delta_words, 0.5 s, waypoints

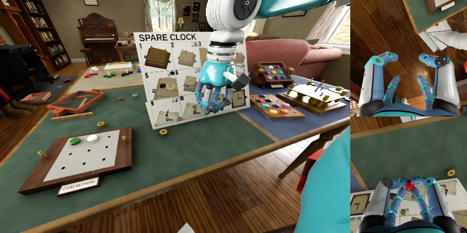R 100 182 284, 0 100 -1, -81 0 58, 18, tips 0 -14 122, 16 0 122, 0 17 122, -15 0 122. L -446 -65 -48, 0 100 0, 80 0 60, 61, tips 0 37 123, 37 0 123, 0 -37 123, -37 0 123. Base. Head -37 37. Camera 271, 0 60 80, 100 0 0

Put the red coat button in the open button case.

R left 190 near 39 ccw 3 close 15t500515492i478500487m500477487r521500488 L right 0 open 1t500500500i500500500m500499500r500500500 B500500500 E501500
